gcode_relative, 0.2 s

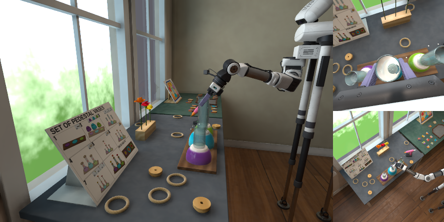R 683 604 1035, 57 9 -82, 16 -99 0, 55. Base. Camera 411 1588 1255, 43 -87 -26, -90 -44 0

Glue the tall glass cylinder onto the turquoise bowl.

G91 G1 X0.0 Y0.0 Z0.0 A0.0 B0.0 C0.0 S75.1
